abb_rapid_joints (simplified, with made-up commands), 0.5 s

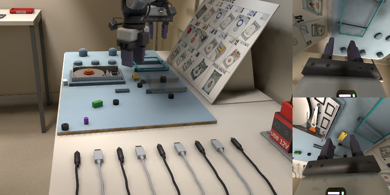R joints 16 4 -104 80 15 -73 -45, 95 66 69, 0 0 -100, 58 82 0, 46. L joints -11 45 -52 108 17 -66 -21, 171 249 113, 0 0 -100, -97 -22 0, 39. Torso joints 672. Base. Camera 144 -859 347, 0 92 -40, 100 2 3
T_ROB_R: MoveAbsJ [16.3,4.4,-104.1,80.4,15.3,-72.7,-44.9], v10, fine, tool0;
T_ROB_R: g_MoveTo 45.9;
T_ROB_L: MoveAbsJ [-11.3,44.5,-52.0,108.2,17.3,-65.7,-21.5], v10, fine, tool0;
T_ROB_L: g_MoveTo 39.0;
Set_torso [671.9];
Set_base [0.0,0.0,0.0];

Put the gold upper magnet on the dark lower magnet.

T_ROB_R: MoveAbsJ [24.5,1.3,-118.5,78.6,22.6,-67.0,-77.0], v150, fine, tool0;
T_ROB_L: MoveAbsJ [-11.3,44.6,-52.0,108.3,17.3,-65.7,-21.4], v10, fine, tool0;
Set_base [0.0,-0.1,0.0];
